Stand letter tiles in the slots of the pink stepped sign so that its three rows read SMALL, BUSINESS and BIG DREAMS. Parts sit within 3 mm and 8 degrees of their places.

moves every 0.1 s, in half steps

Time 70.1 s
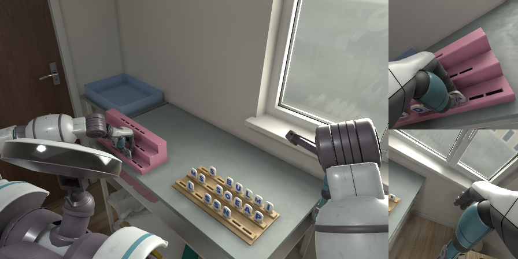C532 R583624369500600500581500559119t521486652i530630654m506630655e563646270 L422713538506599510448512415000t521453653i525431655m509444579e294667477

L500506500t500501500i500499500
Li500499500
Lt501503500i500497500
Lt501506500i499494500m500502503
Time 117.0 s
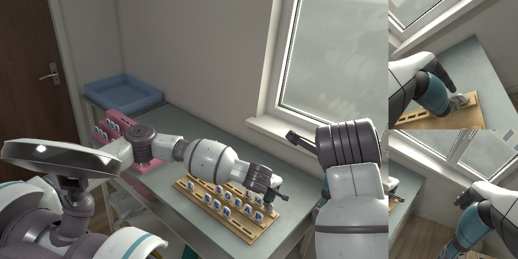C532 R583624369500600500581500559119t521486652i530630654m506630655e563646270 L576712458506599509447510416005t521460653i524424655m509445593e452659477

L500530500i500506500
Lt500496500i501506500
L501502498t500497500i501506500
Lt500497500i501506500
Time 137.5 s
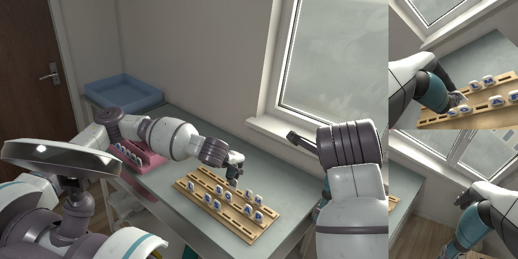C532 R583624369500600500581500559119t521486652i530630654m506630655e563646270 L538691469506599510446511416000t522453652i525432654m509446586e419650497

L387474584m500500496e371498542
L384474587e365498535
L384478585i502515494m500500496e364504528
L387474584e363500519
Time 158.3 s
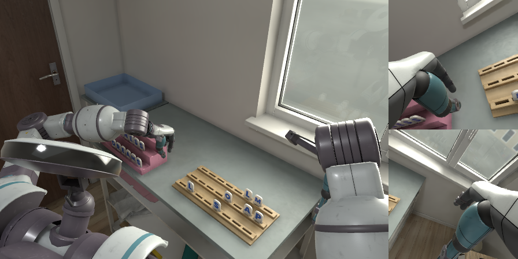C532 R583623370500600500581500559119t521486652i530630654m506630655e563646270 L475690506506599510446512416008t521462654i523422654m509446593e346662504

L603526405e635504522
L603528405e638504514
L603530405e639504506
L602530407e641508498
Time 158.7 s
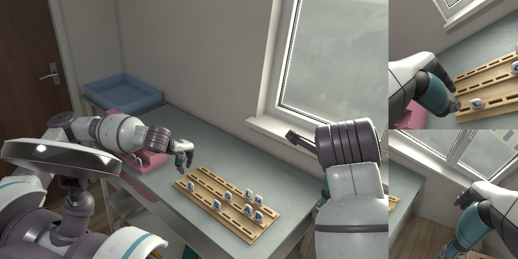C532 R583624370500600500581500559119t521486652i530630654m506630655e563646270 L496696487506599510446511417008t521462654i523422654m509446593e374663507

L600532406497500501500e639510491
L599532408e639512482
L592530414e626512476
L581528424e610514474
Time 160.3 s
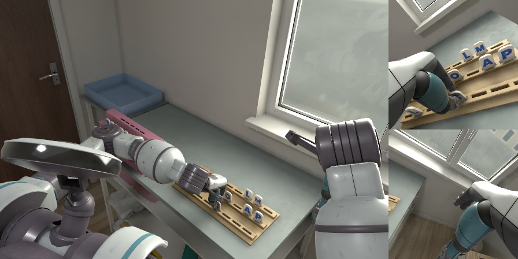C532 R583624370500600500581500559119t521486652i530630654m506630655e563646270 L525715459505599509446510417000t521456654i524425655m509446593e414672500

Lt500495500i501507500
Lt500495500i501506500
Lt501496498i501505498
L500498500t501490496i502511496m500500497
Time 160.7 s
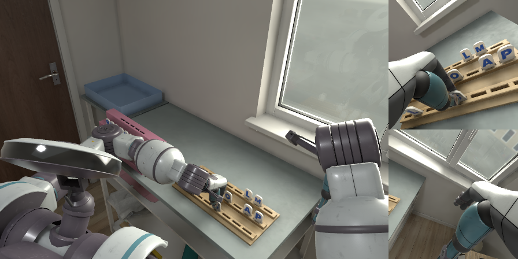C532 R583624369500600500581500559119t521486652i530630654m506630655e563646270 L525715459505599509446510417000t521453654i524430656m509446593e414672500

L499484502t502483493i503516493m500501496e499484502
L497464503t502482493i503518493e497472503
L487440514m500500496e483464508
L472428529t502483494m500500496e464462513
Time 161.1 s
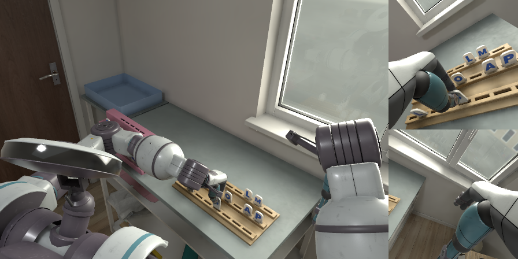C532 R583624369500600500581500559119t521486652i530630654m506630655e563646270 L524708460505599509446510417000t521451653i525431655m509446588e413668500

L447428557m500500496e427464523
L425434583m500500496e394470528
L412444597e375476526
L410450601500500500500m500500496e371482520
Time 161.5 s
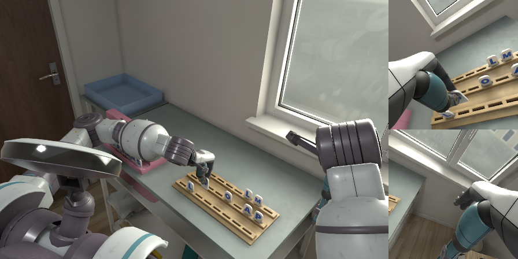C532 R583624369500600500581500559119t521486652i530630654m506630655e563646269 L511694475505599509446510417000t521451653i525431655m509446583e394661505

L408456600e368484512
L408464602m500499497e371494505
L408464602e372494499
L407468603e372498492
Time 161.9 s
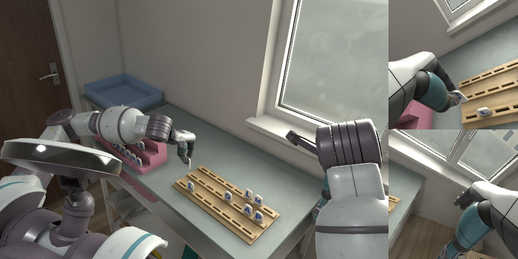C532 R583624369500600500581500559119t521486652i530630654m506630655e563647269 L492686496505599509446510417000t521451653i525431655m509445580e368660507

L405468603m500499499e382498486
L405468603e386500481
L405470603e397500477
L407470603e398498473
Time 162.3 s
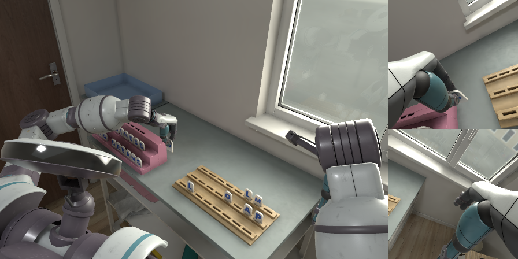C532 R583624369500600500581500559119t521486652i530630654m506630655e563647270 L473680517505599509446510417000t521451653i525431655m509444579e344659503

L407478603e410502472
L404484604e415504469
L404488604e424504469
L404488604501498498500e430506470
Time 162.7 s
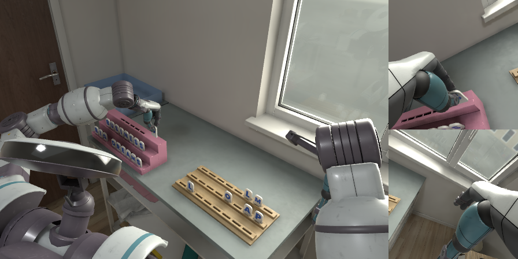C532 R583624369500600500581500559119t521486652i530630654m506630655e563646269 L453676538505600509446510417000t521451653i525431655m509444579e327660497

L404492604e440506472
L403492606e448508475
Re500498500 L405490607e458502477
L406494605e467506481
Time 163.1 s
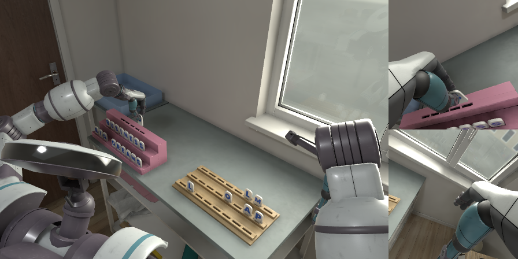C532 R583624370500600500581500559119t521486652i530630654m506630655e563647270 L434674560505600508446510416000t521451653i525431655m509444579e316661492

L404492604e472500484
L405498603502500501500e481502489
Re500498500 L412494597e489500495
L424496585e493502495
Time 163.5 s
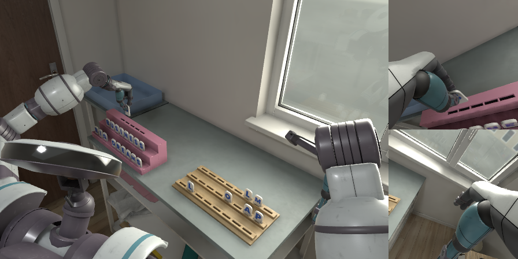C532 R583624369500600500581500559119t521486652i530630654m506630655e563647270 L414673581505600508446510416000t521451653i525431655m509444579e312661490

L444496563e500496500
L463498540
L483500519t504483494
hold
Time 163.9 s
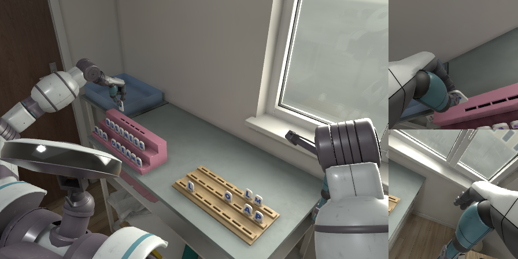C532 R583623369500600500581500559119t521486652i530630654m506630655e563647270 L406673590506599509446510416000t521451653i525431655m509444579e312661490

hold
hold
hold
L501524498502500501500
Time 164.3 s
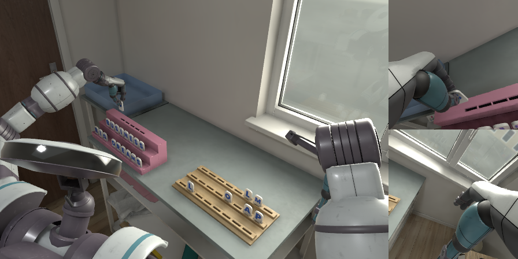C532 R583624369500600500581500559119t521486652i530630654m506630655e563646270 L406673591505599509446511416000t522451653i525431655m509444579e312661490

L499548497504502500500
L499564497
L498558499
L500546500
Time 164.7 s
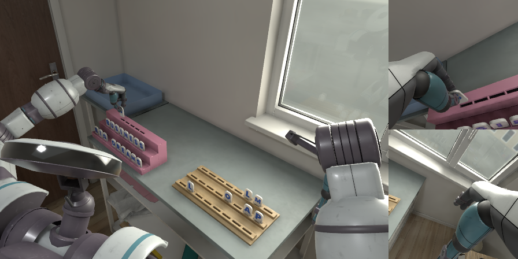C532 R583623369500600500581500559119t521486652i530630654m506630655e563646270 L405683590505599511445512417000t522451653i525431655m509444579e309666488

L500534500t502487496i502513496
L500528500t501496499i501504499
L500524500t500501500i500499500
L500516500
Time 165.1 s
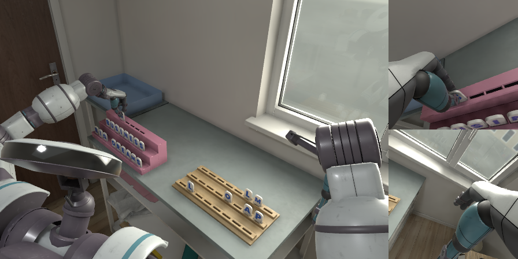C532 R583624369500600500581500559119t521486652i530630654m506630655e563646270 L405690590505599511445512417000t521452653i525430655m509444579e308668487

Lt500501500
Li500499500
Lt500503500i499497500
L500500500t500506499i499494499m500501503
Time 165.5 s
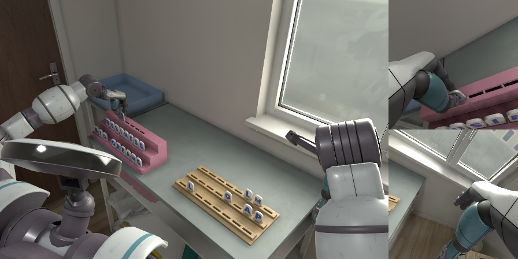C532 R583624369500600500581500559119t521486652i530630654m506630655e563646270 L405690590505599511445512417000t521454653i525429655m509444579e308668487

L500496500t500506500m500502505
L500478500i499497500m500501509e505484504
L503456499t500503501i499498501m500499506
L513440490m500500504
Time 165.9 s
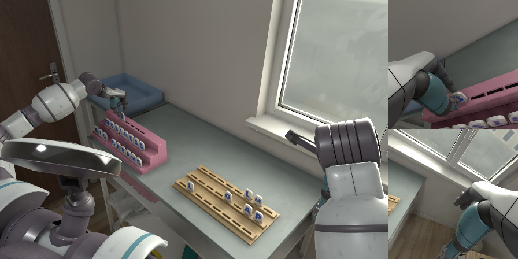C532 R583623370500600500581500559119t521486652i530630654m506630655e563646270 L406686590505599511445512417005t521460653i523423655m509446587e308666487

L527442477t500502500i500499500m500500503
L559460456m500500503
L584484436m500500503e522490514
L604506421497500501500m500500503e528494516
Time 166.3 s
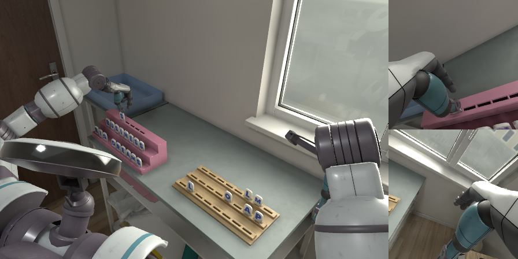C532 R583623369500600500581500559119t521486652i530630654m506630655e563646269 L416678582506599511445512417008t521462653i523422655m509445590e312664490

L611510415e535496520
L614514414e545500526
L614514414m500500501e552502527
L611516415e557504529
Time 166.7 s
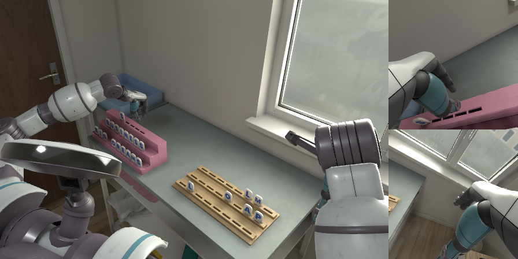C532 R583624369500600500581500559119t521486652i530630654m506630655e563647270 L439681565505599510446511417008t521462653i523422655m509446592e320663494

L613512416e563496530
L611520415
L613512416
L612516414e586500529
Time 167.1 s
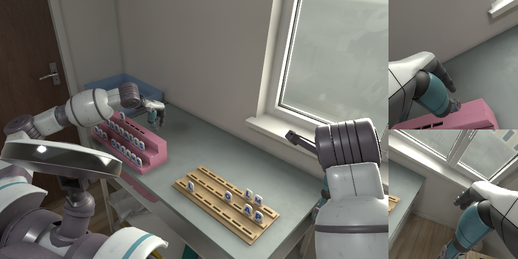C532 R583624369500600500581500559119t521486652i530630654m506630655e563647270 L462683547505599510446512417008t521462653i523422655m509446593e334664500

L612518414e591500527
L611518415e601496524
L611520415e604500521
L611520415e610500518
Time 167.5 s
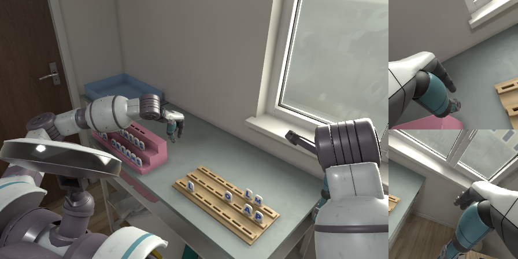C532 R583623369500600500581500559119t521486652i530630654m506630655e563646270 L484687530505599510446512417008t521462653i523422655m509446593e354663505

L611522415498500499500e617502512
L611520415e619502506
L611520415e622502501
L611524415e620504496
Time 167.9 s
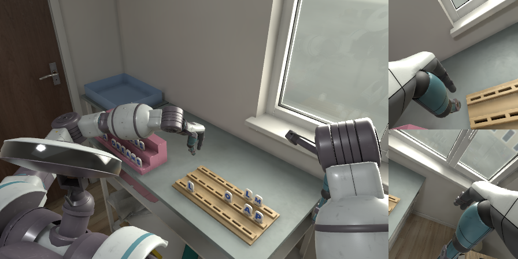C532 R583624369500600500581500559119t521486652i530630654m506630655e563646270 L507691512506599509446511417008t521462653i523422655m509446593e378664507

L611524415e623504488
L611522415500500500500e626502481
L611524415e627504475
L611522415e625506467
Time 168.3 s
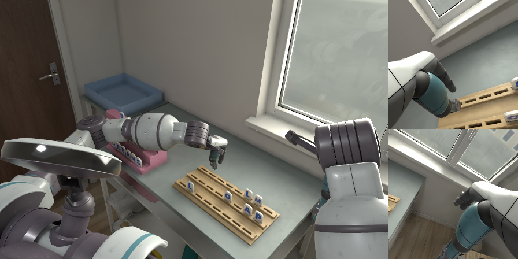C532 R583624369500600500581500559119t521486652i530630654m506630655e563646270 L530696495505599509446510417008t521462653i523422655m509446593e404664503

L610524417e622506460
L611526415e618506454
L608526416e615506447
L600528421e601488448
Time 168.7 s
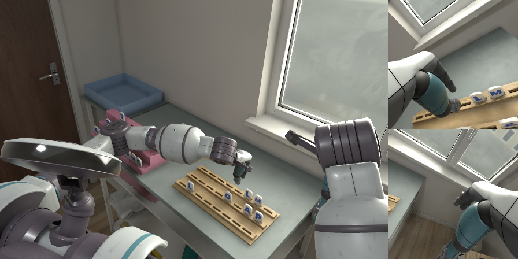C532 R583624369500600500581500559119t521486652i530630654m506630655e563646270 L553701478505599509446510417008t521462653i523422655m509446593e429665494

L586526433e584470452
L565520452e560478463
L541512470e540494474
L518506488
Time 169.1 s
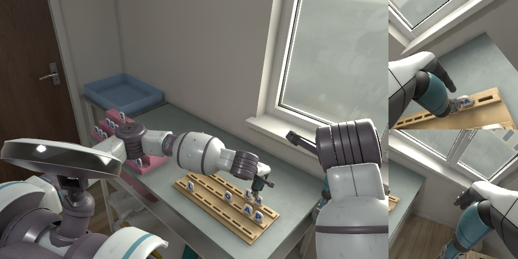C532 R583624369500600500581500559119t521486652i530630654m506630655e563646270 L567706467505599509446511417008t521462653i523422655m509446593e443662485

L505502498
L500500500498500499500
hold
hold
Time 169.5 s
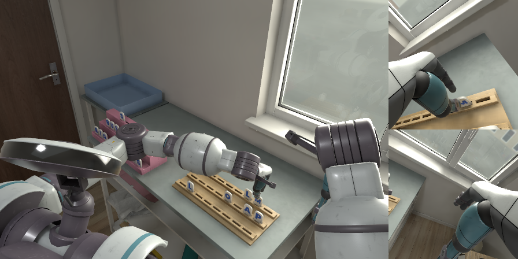C532 R583624369500600500581500559119t521486652i530630654m506630655e563646270 L567706466505599509446510417008t521462653i523422655m509446593e444662485

L499522502
L499540502t500498500i500502500
L499548502t501495500i501506500
L501536503
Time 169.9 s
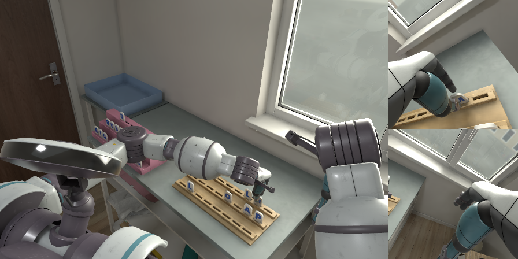C532 R583624369500600500581500559119t521486652i530630654m506630655e563646269 L567712466505599509446510417005t521460653i524424655m509446593e443666485

L500522500t500495500i500506500e500506500
Lt500496500i501506500
Lt500496500i501506500
Lt500496500i501506500
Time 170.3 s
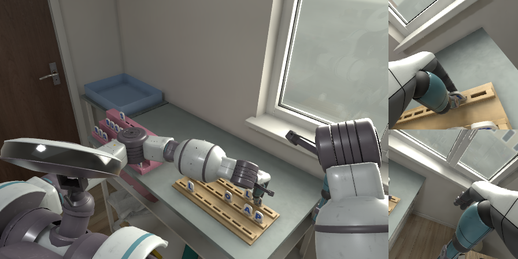C532 R583624369500600500581500559119t521486652i530630654m506630655e563646270 L567715466505599509446510417000t522455653i525431656m509446593e443666485

Lt500498499i500504499
L499498502t501491497i502510496m500500497
L500484500t502485494i503516493m500501496
L500464500t502482494i503517493
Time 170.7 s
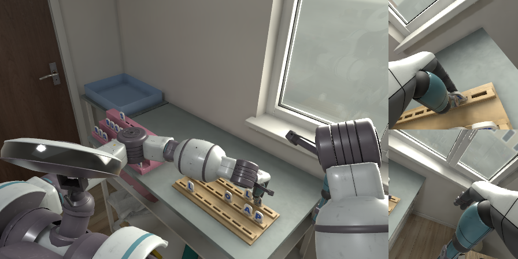C532 R583624369500600500581500559119t521486652i530630654m506630655e563646270 L567714467505599509446510417000t522454653i525433655m509446591e443666485

L500434500m500500496e500456500
L496412505m500500496e496416500
L480408515m500500496e478414510
L459422530m500500496e457440523
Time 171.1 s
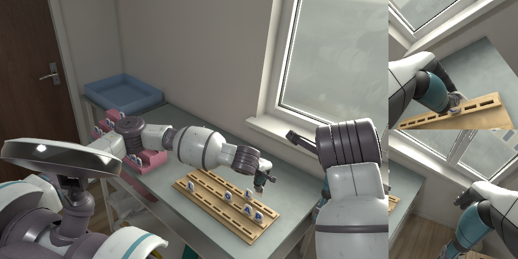C532 R583624369500600500581500559119t521486652i530630654m506630655e563646270 L566698468506599509446511417000t521453653i525433655m509446586e442653485

L428448554e424474543
L404464574m500500496e400486554
L389476585e383494558
L387478584m500499497e379496552
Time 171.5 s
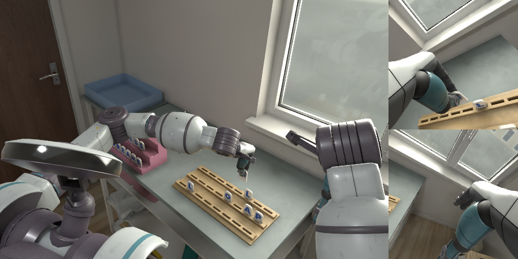C532 R583624370500600500581500559119t521486652i530630654m506630655e563647270 L549689481506599509446511417000t521453653i525433655m509446581e423649495

L387478584e378506545
L387480584e376518540
L389480585m500499499e375514533
L389484585e378512525
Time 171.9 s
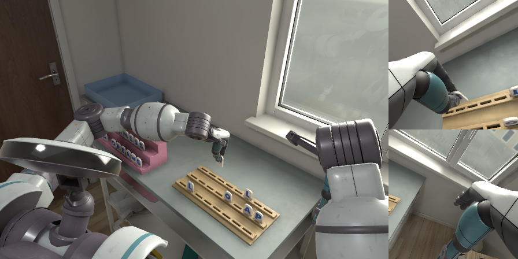C532 R583624369500600500581500559119t521486652i530630654m506630655e563646269 L526685498506599509446511417000t521453653i525433655m509445580e398651504

L389480585e379504517
L387482584e378502510
L387480584e378502504
L388482582e379502497
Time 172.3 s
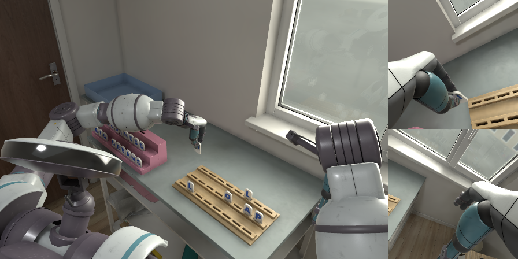C532 R583624369500600500581500559119t521486652i530630654m506630655e563646269 L503681515506599509446511417000t521453653i525433655m509444579e373652506

L389484585e388508492
L389482585e390506487
L389486585e394506482
L389486585e394506478
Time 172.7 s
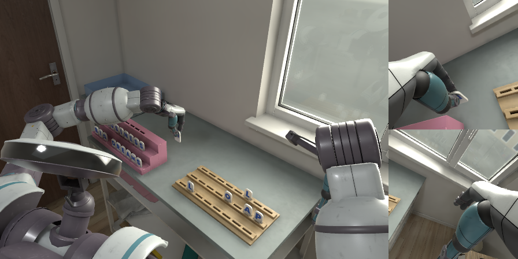C532 R583624369500600500581500559119t521486652i530630654m506630655e563647270 L483678530505599509446510417000t521453653i525433655m509444579e350653504

L387486584e402508475
L387490584e407512473
L389488585e417506470
L389492585e420510469
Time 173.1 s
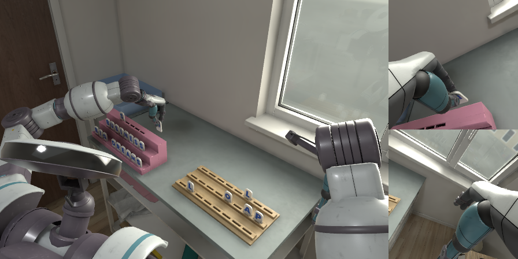C532 R583624369500600500581500559119t521486652i530630654m506630655e563647270 L457676550505600508446510417000t521453653i525433655m509444579e331655499

Re500498500 L387490584e428508471
L387496584e435508469
L389488585
L390494583
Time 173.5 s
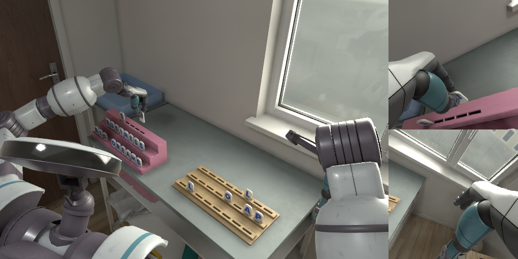C532 R583623369500600500581500559119t521486652i530630654m506630655e563646269 L434674567505600508446510417000t521453653i525433655m509444579e318656493

L398496578503498499500
L411496568e467502481
L435496550
L456496531t504484494
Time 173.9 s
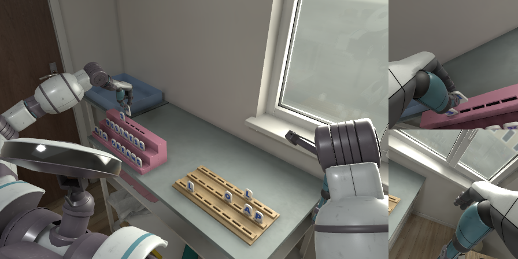C532 R582624370500600500581500559119t521486652i530630654m506630655e563646270 L415673581506599509446511416000t521453653i525433655m509444579e311657489

L480496515
hold
hold
hold
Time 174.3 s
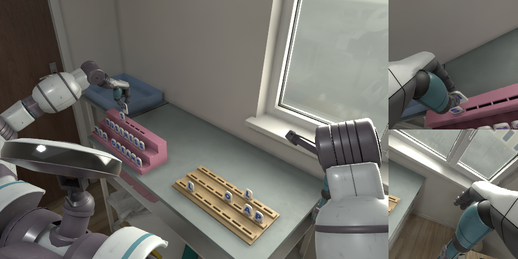C532 R583624369500600500581500559119t521486652i530630654m506630655e563646270 L413673583506599509446511416000t522453652i525433655m509444579e311658489

hold
L502524501498502504500
L504548502499502506500
L505564502
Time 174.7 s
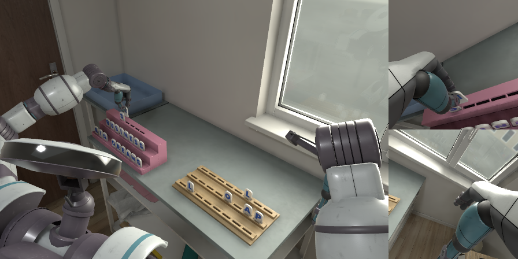C532 R583624369500600500581500559119t521486652i530630654m506630655e563646270 L413679583503600509445509417000t522453652i525433655m509444579e311659489

L504558502
L500546500e490510493
L498534499t502488496i502513495
L498526499t501496499i501504499
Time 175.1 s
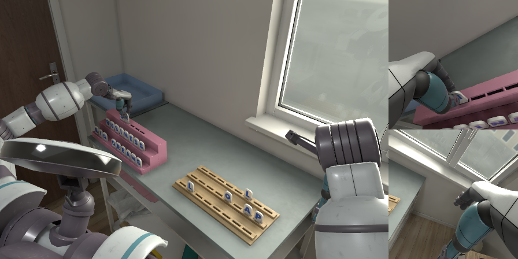C532 R583623369500600500581500559119t521486652i530630654m506630655e563646269 L413687583503600509445509417000t522454653i525433655m509444579e309662488

L501524498t500501500i500499500
L500516500
Lt500501500i500499500
hold
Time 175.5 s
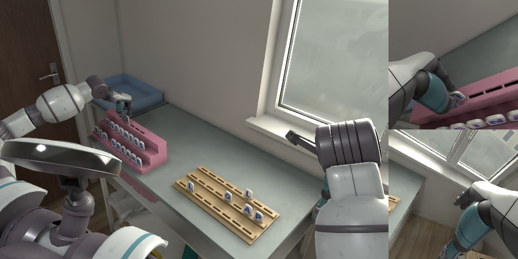C532 R583624369500600500581500559119t521486652i530630654m506630655e563646269 L413690583503600509445509417000t522455653i525431655m509444579e309663488

Lt500503500i499497500
Lt501506500i499493499m500501504
L502498501t500506500m500501508
L502478501t500503500i499495500m500503507
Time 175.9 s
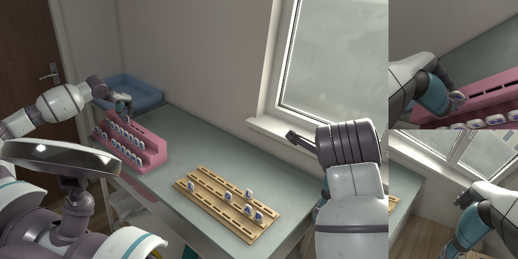C532 R583624369500600500581500559119t521486652i530630654m506630655e563646269 L414690583503600509445509417005t522461653i524425654m509446585e309663488

L503454499i499497500m500500507
L511438490t500501500m500500506
L526442476i500499500m500498504
L555462450m500500503e516478509
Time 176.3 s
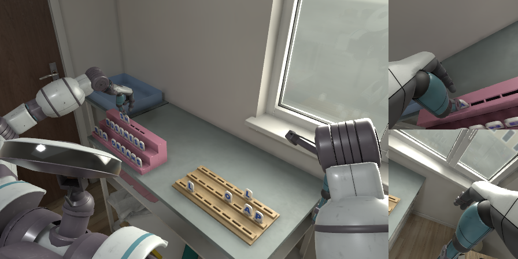C532 R583623369500600500581500559119t521486652i530630654m506630655e563646269 L417679580503600509446509417007t522462653i524423654m509446591e311660489

L582488427
L598506410
L604514406498500499500e535496520
L605516404
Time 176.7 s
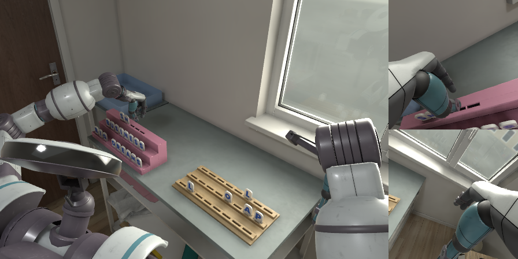C532 R583624369500600500581500559119t521486652i530630654m506630655e563646270 L437680562503600509446509417007t522462653i524422655m509446592e317658492

L604514406
L605518404e563498530
L605518404e570496530
L605518404e574496530
